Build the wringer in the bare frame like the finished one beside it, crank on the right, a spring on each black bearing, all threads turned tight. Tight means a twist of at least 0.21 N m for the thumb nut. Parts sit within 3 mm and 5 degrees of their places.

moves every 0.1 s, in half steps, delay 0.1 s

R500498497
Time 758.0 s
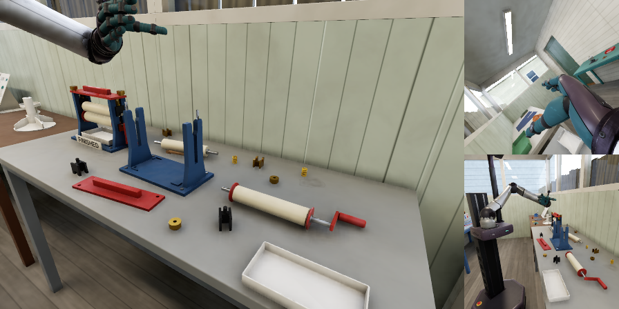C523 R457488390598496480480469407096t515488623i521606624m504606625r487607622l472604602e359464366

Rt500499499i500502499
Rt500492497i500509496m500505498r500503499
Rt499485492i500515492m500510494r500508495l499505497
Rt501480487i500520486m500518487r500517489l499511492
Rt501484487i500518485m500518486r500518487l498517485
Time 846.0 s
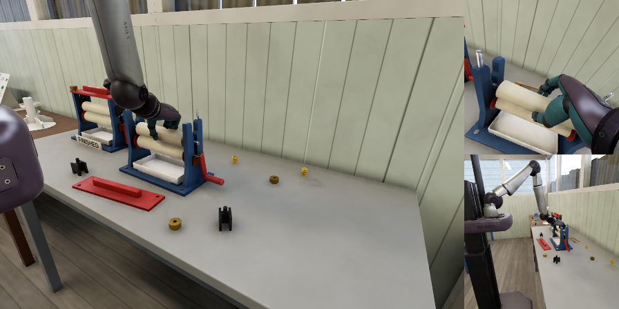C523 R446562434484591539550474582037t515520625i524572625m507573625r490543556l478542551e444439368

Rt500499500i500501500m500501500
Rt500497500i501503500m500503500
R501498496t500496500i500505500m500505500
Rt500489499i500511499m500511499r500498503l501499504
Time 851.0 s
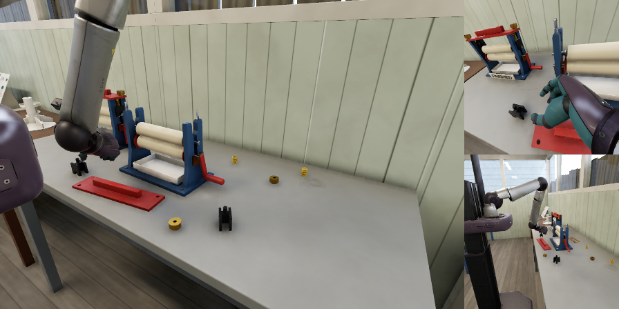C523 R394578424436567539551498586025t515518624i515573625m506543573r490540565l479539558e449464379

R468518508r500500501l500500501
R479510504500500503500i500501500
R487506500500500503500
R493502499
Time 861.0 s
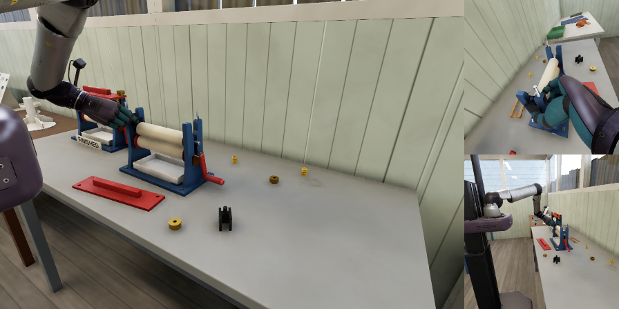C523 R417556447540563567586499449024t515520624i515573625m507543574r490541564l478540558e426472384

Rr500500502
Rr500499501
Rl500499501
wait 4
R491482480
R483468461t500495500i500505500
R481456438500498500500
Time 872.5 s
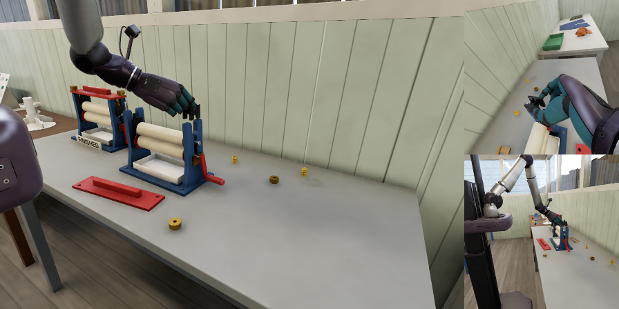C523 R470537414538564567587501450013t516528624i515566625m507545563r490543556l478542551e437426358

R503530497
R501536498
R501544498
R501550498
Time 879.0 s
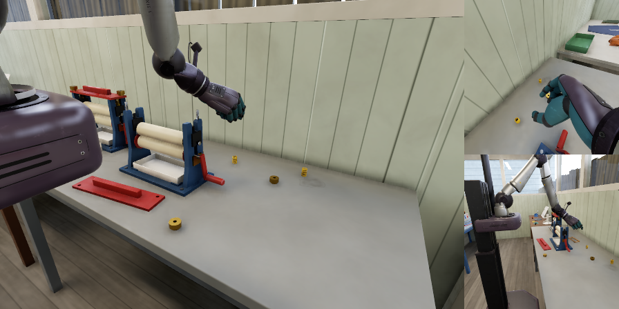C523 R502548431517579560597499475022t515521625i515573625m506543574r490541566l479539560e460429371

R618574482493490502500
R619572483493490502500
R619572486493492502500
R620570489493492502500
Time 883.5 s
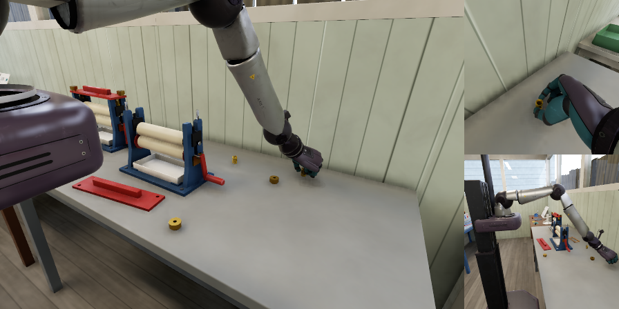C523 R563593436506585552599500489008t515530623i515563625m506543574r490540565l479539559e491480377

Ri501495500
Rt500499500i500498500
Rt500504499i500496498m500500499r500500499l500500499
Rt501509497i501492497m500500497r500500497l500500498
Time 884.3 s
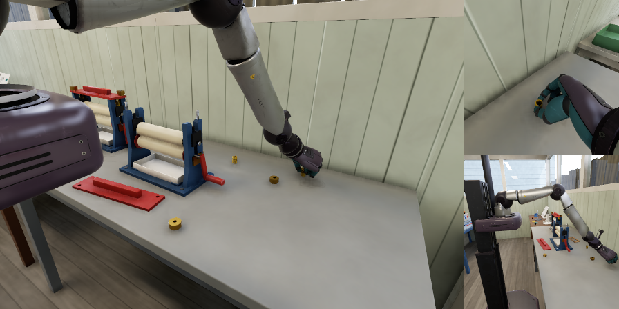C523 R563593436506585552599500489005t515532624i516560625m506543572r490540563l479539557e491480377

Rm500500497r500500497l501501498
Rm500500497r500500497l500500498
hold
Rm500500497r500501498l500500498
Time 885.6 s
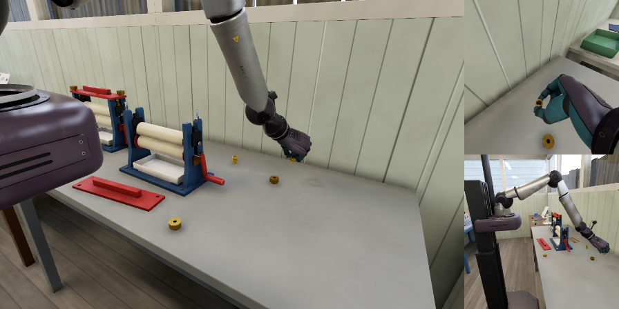C523 R549577431508585552599500484005t516532624i516560625m506545563r490543556l478541551e485459376

R376438453502516501500
R376434453500516500500
R378430453500516500500
R380426454500518500500
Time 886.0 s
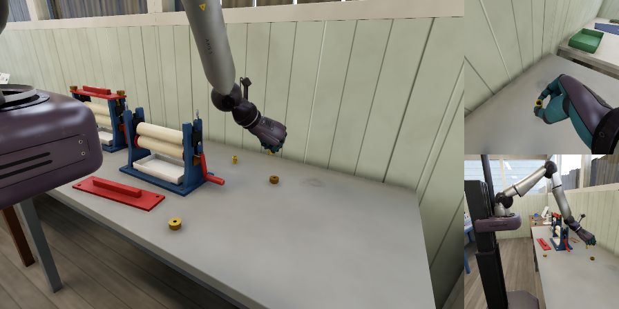C523 R529567424513584552597500476005t516532624i516560625m506545563r490543556l478541551e474444376

R383424454500518500500e419420473
R384422455500520500500
R385422458500520500500
R382422464500520500500
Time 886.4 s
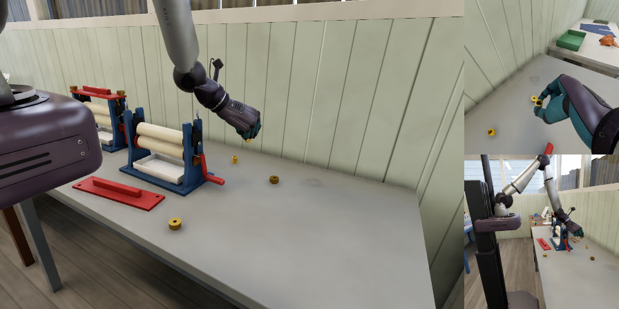C523 R510555418518584551594500467005t516532624i516560625m506545563r490543556l478541551e460431372

R380422470500520500500
R379424484499518502500
R378426501499518502500
R384440516499516502500
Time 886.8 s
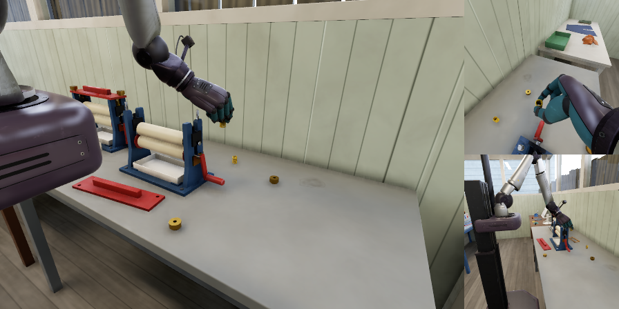C523 R492543413524584549590500457005t516532624i516560625m506545563r490543556l478541551e448420365

R396466527499514502500
R420494525499512502500
R452516518
R478526508
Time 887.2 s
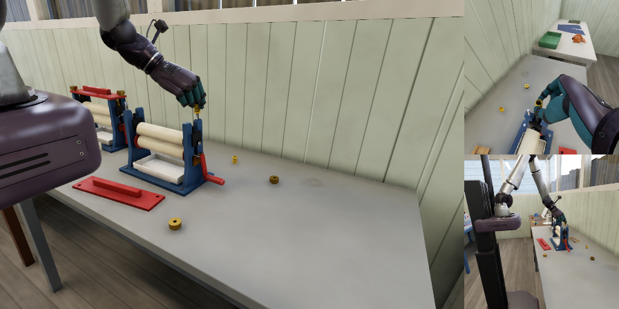C523 R475536416527584546586500450005t516532624i516560625m506545563r490543556l478541551e441417363

R494526501
R500518497
R500510497
R500506497
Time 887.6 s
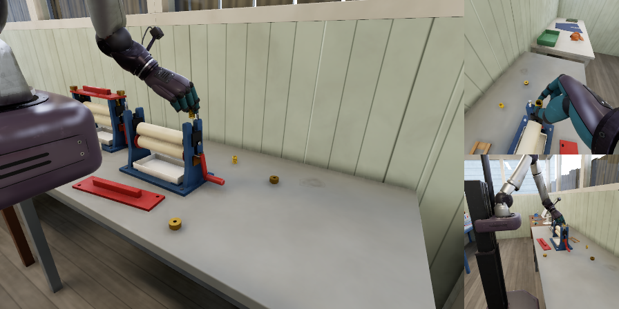C523 R472540418528585546586500448005t516532624i516560625m506545563r490543556l478541551e440420367

hold
hold
hold
hold
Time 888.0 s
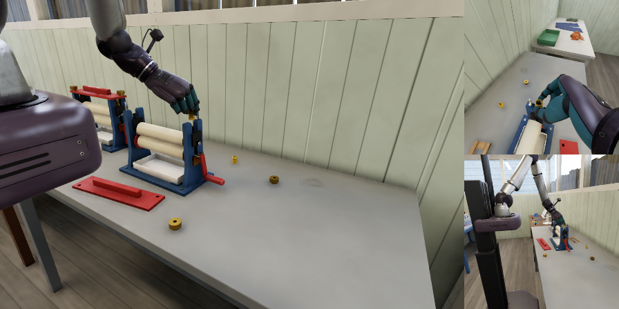C523 R472541418528585546586500448005t516532624i516560625m506545563r490543556l478541551e440421367

hold
R503498497
hold
R504498495
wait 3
R503508497
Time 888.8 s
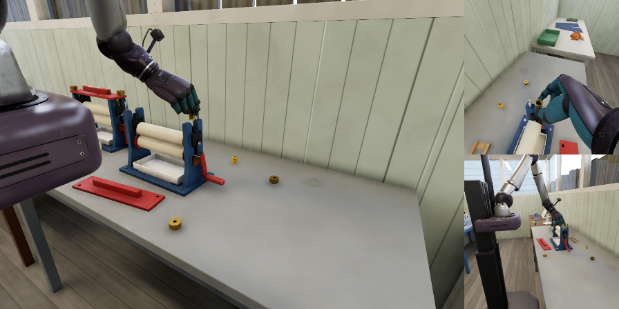C523 R473541418528585546586500448005t516532624i516560625m506545563r490543556l478541551e440420367

R503516497
R503524497
R501524498
R501524498
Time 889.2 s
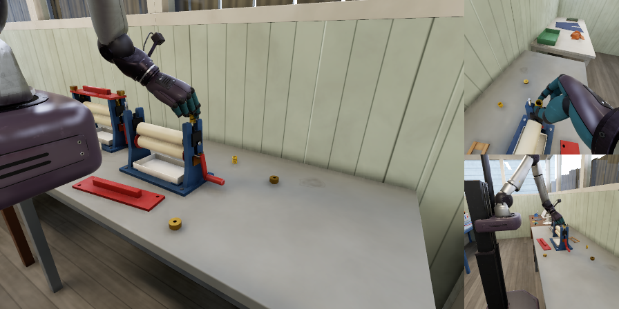C523 R473543418528585546586500448005t516532624i516560625m506545563r490543556l478541551e441422369

R500524497
R500524497
R500524497
R500518497
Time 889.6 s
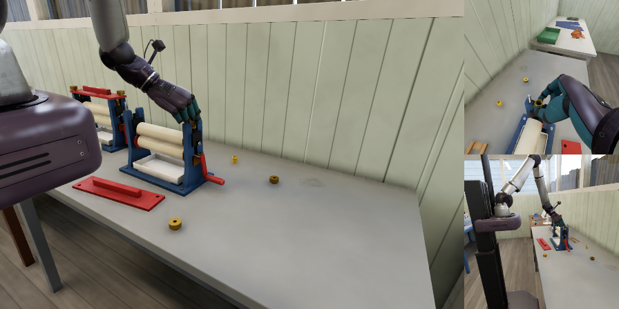C523 R473547418528584546586500448005t516532624i516560625m506545563r490543556l478541551e441425372

R501510498
hold
hold
hold
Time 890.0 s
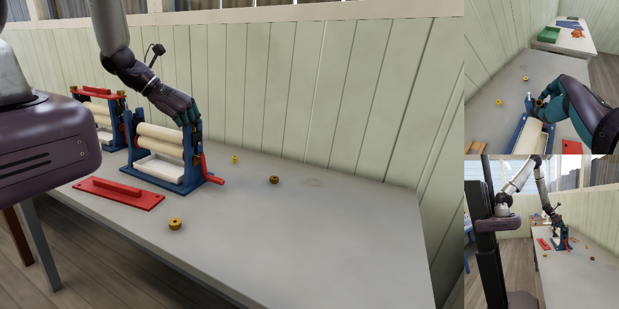C523 R473549418528584546586500448005t516532624i516560625m506545563r490543556l478541551e441426374

Rt500508498i501493498
R500496497t500503499i500498499
Rt500499500i500501500
Rt500497500i500503500
Rt500495500i500504500
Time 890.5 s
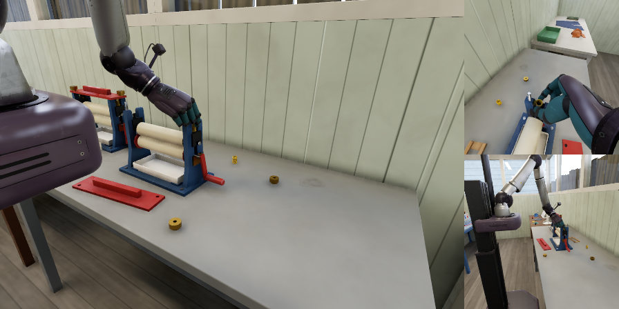C523 R473549418528584546586500448007t515531624i515562625m506545563r490543556l478541551e441426374

Rt500494500i500507500m500499505r500498504l500500503
Rt500496500m500499504r500499504l500499503
Rm500499507r500498507l501498506
R498488490m500500506
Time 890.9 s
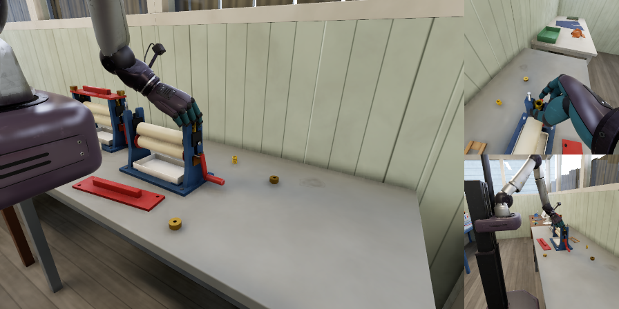C523 R473549418528585546586500448016t515525624i516568625m506544567r490541560l478540554e441426374

R492468481m500500506r500500503l500500503
R484442472497496500500t500496500i500503500m500500502r500500502l500500502
R477416468493492502500m500500502r500500502
R478404477486486501500
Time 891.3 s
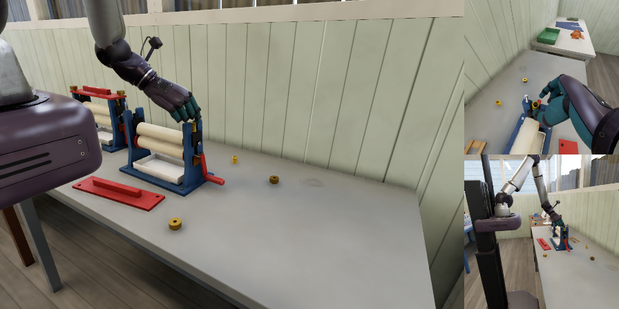C523 R471544415527585545586500449019t515523624i516571625m506543573r490541564l478539558e440423370

R485404496476478501500r500500501l501500501
R501428524469470500500
R521464553466466501500
R541504577466464501500
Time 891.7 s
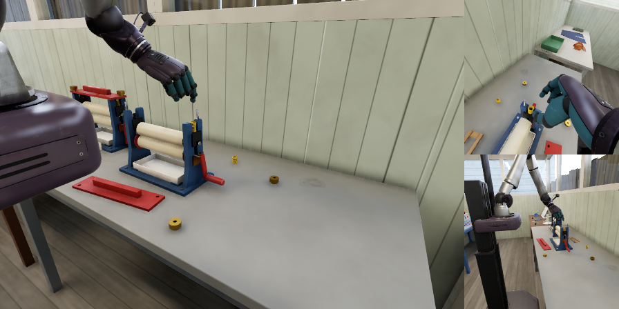C523 R469530415521590537592494461021t515521624i516572625m506543574r490540566l479539559e440414357

R555532591466464501500
R563552600466466501500
R569564602466466501500
R569572602467466499500
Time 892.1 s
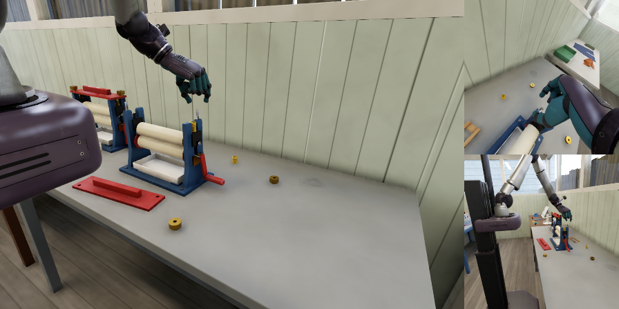C523 R477535430515596522598489481021t515521624i516572625m506543574r490541566l479539559e446419364

R569578599467466499500
R567584593467464499500
R562588586466464501500
R558590578466464501500
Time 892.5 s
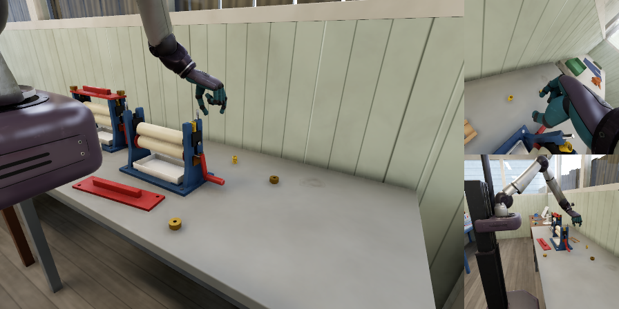C523 R487548445512599506599488502021t515521624i516572625m506543574r490541566l479539559e454433377

R551590570466464501500
R546592561466464501500
R542594552466464501500
R538592546469466500500
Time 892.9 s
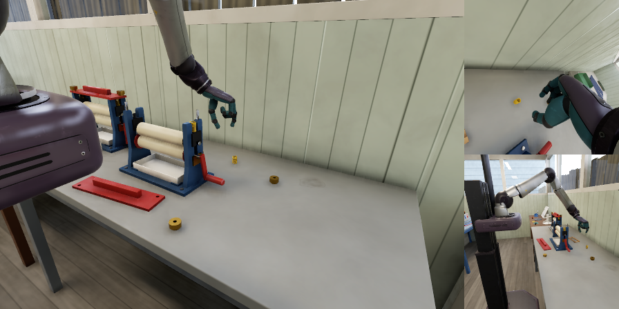C523 R496563456512599488597491523021t515521624i516572625m506543574r490541566l479539559e461451387

R532586536470468502500
R524572527476472501500
R517554517482478501500
R512536510487486500500
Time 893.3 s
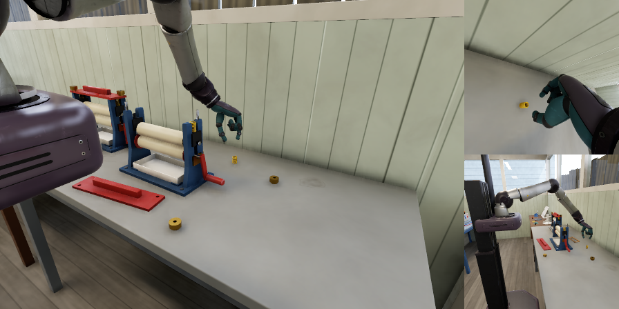C523 R501576462514596474591498540021t515521624i516572625m506543574r490541566l479539559e464468392

R508522506493492499500
R505514504496494499500
hold
R501504498
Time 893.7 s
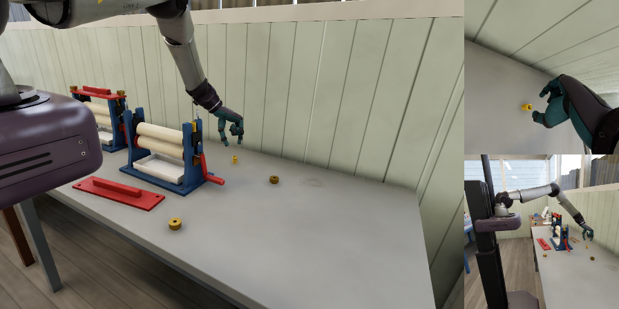C523 R502580463516594470589499545021t515521624i516572625m506543574r490541566l479539559e465475393

hold
hold
hold
R501514493499502502500
R503530487499504502500t500504501i499497500e494526508
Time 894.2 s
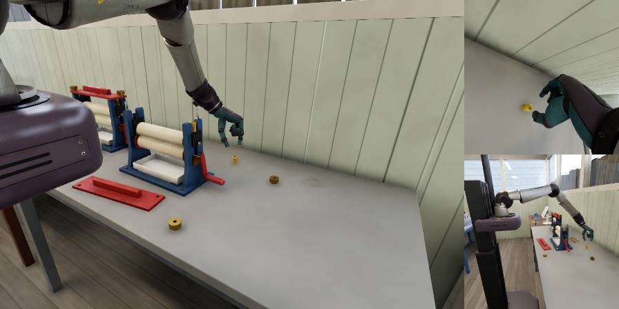C523 R502580463516594470589499546021t515521624i516572625m506543574r490541566l479539559e465476393

R505546484499506502500t500503500i500496499
R507552482t500503500i500497500
R507550482t500503500i500497500
R508546481t500501500i500500501
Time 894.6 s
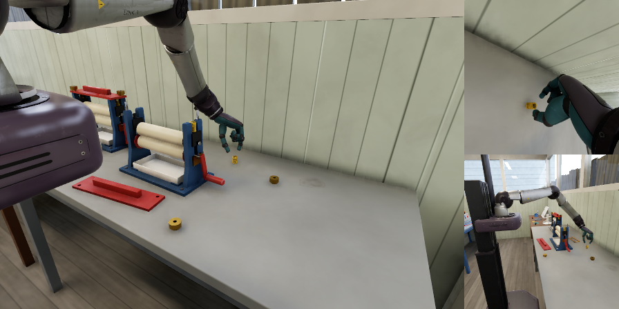C523 R503586461515594469590500544017t515525624i515569625m506543574r490541566l479539559e464480394

R507532485t500503499i500497499
Rt500499500i499500500
Ri500501500
hold
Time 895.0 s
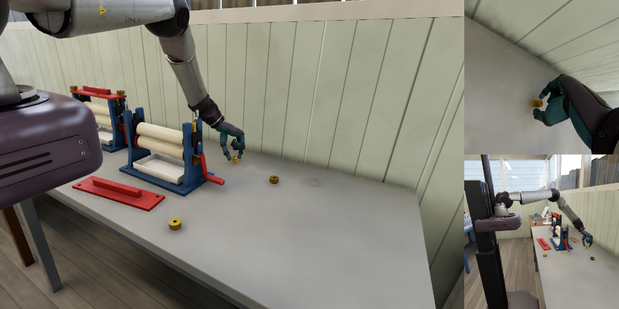C523 R504593459514594469590500543014t515527624i515567625m506543574r490541566l479539559e464484394

Rt500504500i500495500
Ri500495500
Rt500504500i500495500
Rt500503500i500495500
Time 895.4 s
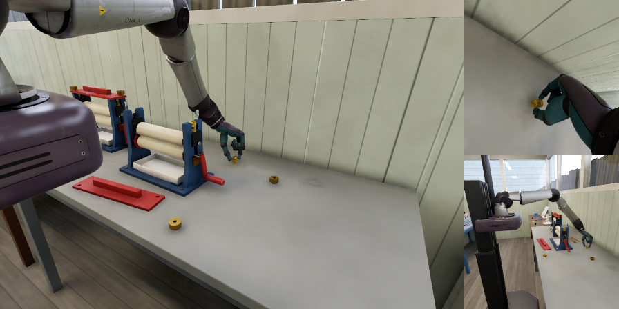C523 R504593459514594469590500543011t515528624i515565625m506543574r490541566l479539559e464484394

Rt499503500i500495500
Rt500503500i501495500
Rt500501500i500498499
Rt501505499i501494498m500500499r500500499l500500499
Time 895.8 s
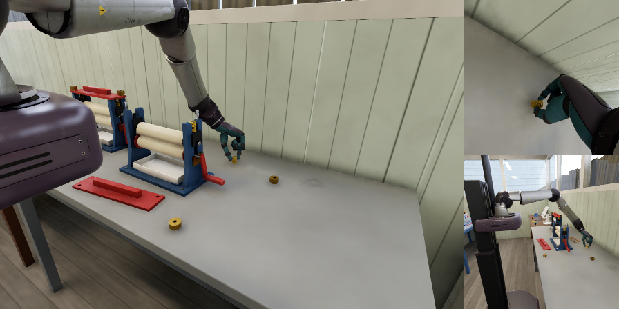C523 R504593459514594469590500543007t515531624i516561626m506543574r490541566l479539559e464484394

Rt501510497i501490497m500500497r500500497l500500497
Rt501511497
Rt501512497i502489497m500500497r500500497l501500497
Rm500500497r500500497
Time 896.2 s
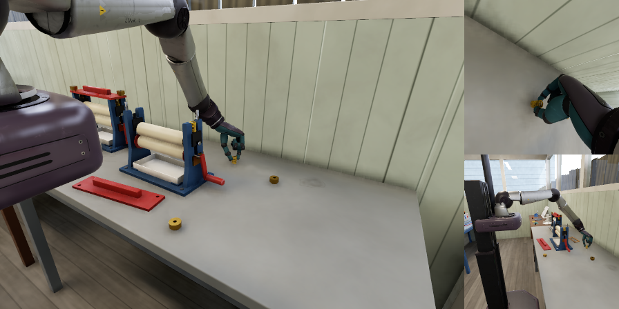C523 R504593459514594469590500543005t515532624i516560626m507544571r490540563l479539557e464484394

Rm500500497l501501498
Ri502488496m500500497r500500497l500500498
hold
Rm500500497r500501497l500500498
hold
R500486497m500500497l500501498
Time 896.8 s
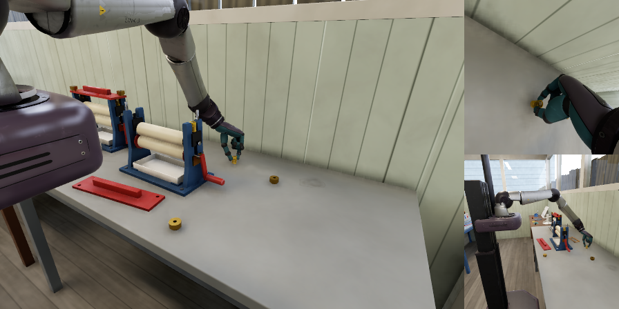C523 R504593459514594469590500543005t515532624i516560626m507544567r490541559l479540553e464484394

R498462496r499501499
R488438496500492500500
R474422494500480500500m500501498r500501499l500501499
R455426492500468500500
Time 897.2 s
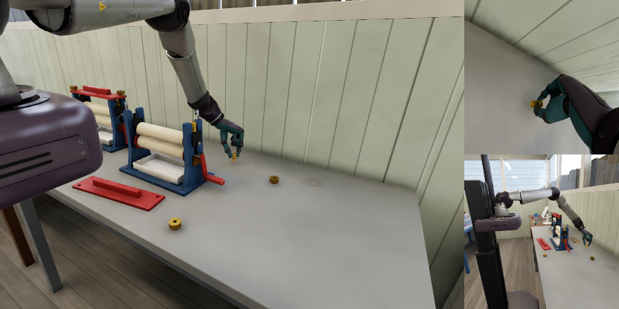C523 R503589459515594469590500544005t515532624i516560626m507544564r490542557l478541551e465480394

R444436490502460501500
R435448488502454501500
R430454487502452501500
R428456488500450500500
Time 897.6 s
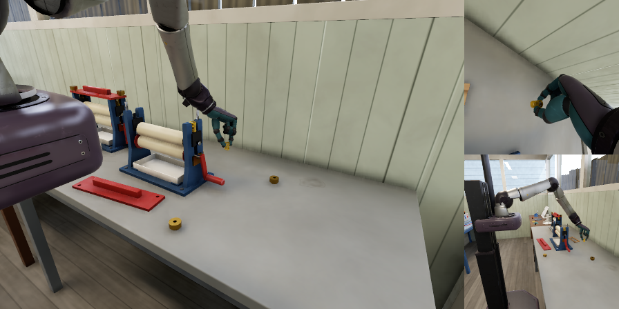C523 R496578459520594473579500561005t515532624i516560626m507545562r490542556l478541551e463464391

R429456489500450500500
R430456487500450500500e471432479
R430458487500452500500
R430458487502452501500
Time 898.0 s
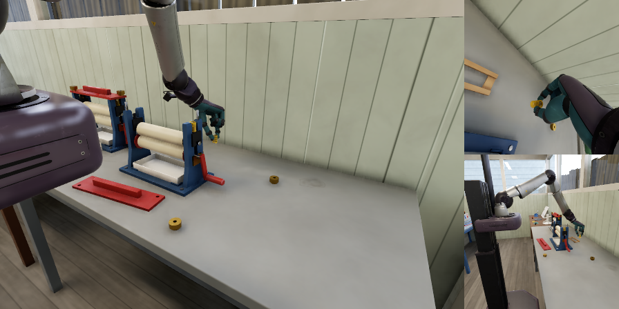C523 R484571458527594480560500580005t515532624i516560626m507545562r490542556l478541551e459452388

R432458486502452501500
R432456486502450501500t502511496i501489496r499501499
R432458486500450500500
R430458487500450500500
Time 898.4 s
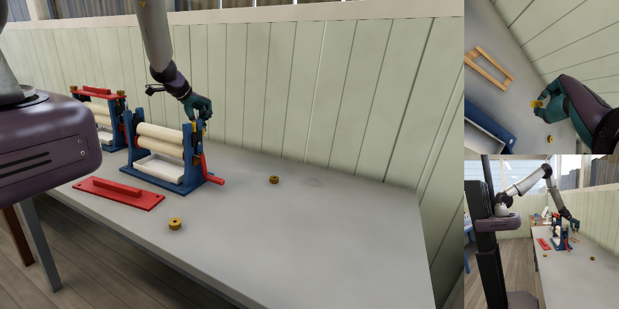C523 R473564456532594489536499593005t516532624i516559626m507545562r490543556l478541551e455443384

R430458487500450500500
R432456489502450501500
R433456487502450501500
R433458487500450500500
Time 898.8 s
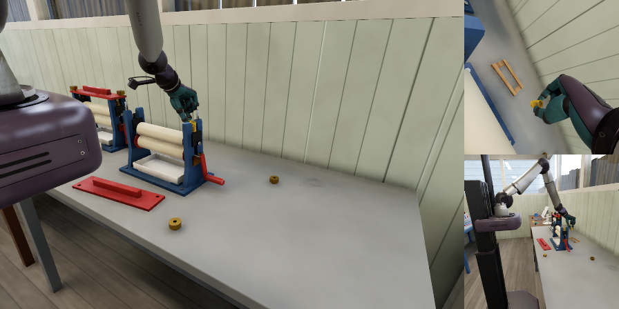C523 R462558455534594498509499600005t517532624i516560625m507545562r490543556l478541551e454435379

R434458486500452500500
R433458487500452500500
R433456487502450501500
R433456487502450501500
